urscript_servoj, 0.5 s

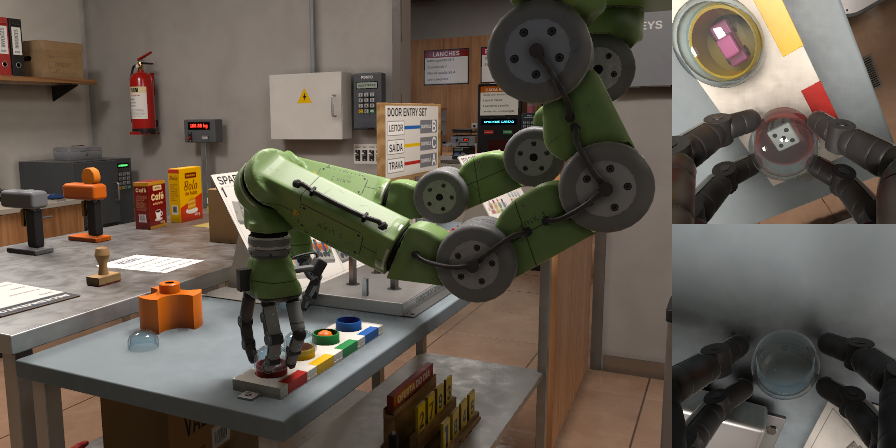R joints -11 34 20 49 134 129 124, 628 -95 880, 0 0 -100, 94 35 0, 47, tips 18 -32 147, 18 32 147, -18 32 147, -18 -32 147. L joints 7 -27 71 69 120 148 82, 442 243 901, 1 0 -100, -87 50 -1, 31, tips 18 23 146, 18 -24 145, -18 -24 146, -18 25 146. Torso joints 723. Base. Camera -114 1048 1241, 48 -86 -15, -88 -48 -2
servoj([-0.1846, 0.5985, 0.3412, 0.8499, 2.3411, 2.2433, 2.1670]) # right
rq_move(159) # right
set_thumb([0.018, -0.032, 0.147]) # right
set_index([0.018, 0.032, 0.147]) # right
set_middle([-0.018, 0.032, 0.147]) # right
set_ring([-0.018, -0.032, 0.147]) # right
servoj([0.1291, -0.4685, 1.2425, 1.2072, 2.0897, 2.5885, 1.4357]) # left
rq_move(191) # left
set_thumb([0.018, 0.023, 0.146]) # left
set_index([0.018, -0.024, 0.145]) # left
set_middle([-0.018, -0.024, 0.146]) # left
set_ring([-0.018, 0.025, 0.146]) # left
set_torso([0.723])
set_base([0.000, 0.000, 0.0000])

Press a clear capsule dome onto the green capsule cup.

servoj([-0.1853, 0.6046, 0.3370, 0.8452, 2.3429, 2.2391, 2.1694]) # right
rq_move(187) # right
set_thumb([0.018, -0.023, 0.146]) # right
set_index([0.018, 0.022, 0.146]) # right
set_middle([-0.018, 0.021, 0.145]) # right
set_ring([-0.018, -0.021, 0.145]) # right
servoj([0.1301, -0.4563, 1.2099, 1.2077, 2.1064, 2.5682, 1.4510]) # left
rq_move(222) # left
set_thumb([0.018, 0.014, 0.143]) # left
set_index([0.018, -0.011, 0.142]) # left
set_middle([-0.018, -0.011, 0.142]) # left
set_ring([-0.018, 0.011, 0.142]) # left
set_torso([0.722])
